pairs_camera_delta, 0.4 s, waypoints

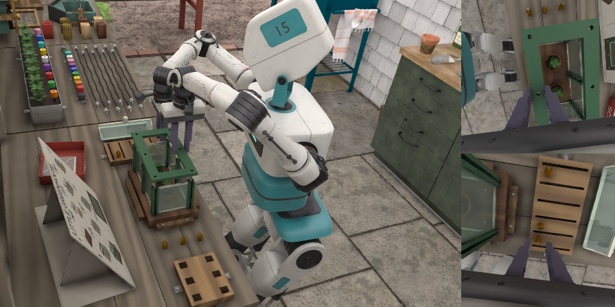R -257 -56 1762, -11 81 58, -38 -57 72, 34. L -162 -16 1531, -11 81 58, -91 14 -38, 30. Base. Camera 1079, 11 -81 -58

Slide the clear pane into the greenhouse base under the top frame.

R: position x=+0 y=+2 z=+1 rotation rx=+0.0 ry=-0.2 rz=-0.1 | L: position x=+1 y=+2 z=+0 rotation rx=+0.1 ry=-0.4 rz=-0.1 grip=-30 | base forward=+0 left=+0 turn_left=+0.0
